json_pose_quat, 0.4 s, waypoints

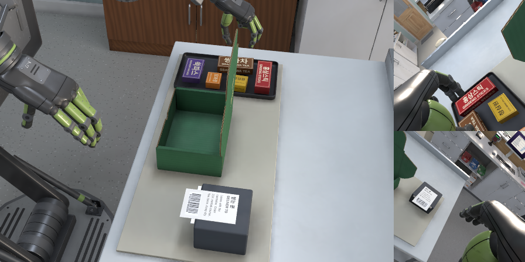R 370 -364 363, 0 0 -100, 100 0 0, 96, tips 15 -12 123, 21 106 124, 4 106 125, -13 107 122, -28 104 102. L 611 275 133, 8 -1 -100, -99 11 -9, 47, tips 16 -17 124, 23 -80 125, 6 -79 125, -10 -40 65, -21 -39 59. Base. Camera 676 -918 925, -11 71 -69, 99 16 1
{"right": {"position": [0.370, -0.364, 0.363], "rotation": [0.001, -0.707, -0.707, 0.000], "gripper": 0.096, "thumb": [0.015, -0.012, 0.123], "index": [0.021, 0.106, 0.124], "middle": [0.004, 0.106, 0.125], "ring": [-0.013, 0.107, 0.122], "little": [-0.028, 0.104, 0.102]}, "left": {"position": [0.611, 0.275, 0.133], "rotation": [0.027, -0.668, 0.743, -0.033], "gripper": 0.047, "thumb": [0.016, -0.017, 0.124], "index": [0.023, -0.080, 0.125], "middle": [0.006, -0.079, 0.125], "ring": [-0.010, -0.040, 0.065], "little": [-0.021, -0.039, 0.059]}, "base": [0.000, 0.000, 0.000]}

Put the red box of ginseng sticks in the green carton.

{"right": {"position": [0.370, -0.365, 0.363]}, "left": {"position": [0.689, 0.275, 0.084], "rotation": [0.001, -0.705, 0.709, 0.003], "gripper": 0.053, "thumb": [0.015, -0.013, 0.124], "index": [0.024, -0.080, 0.125], "middle": [0.006, -0.080, 0.125], "ring": [-0.010, -0.040, 0.066], "little": [-0.021, -0.038, 0.060]}}
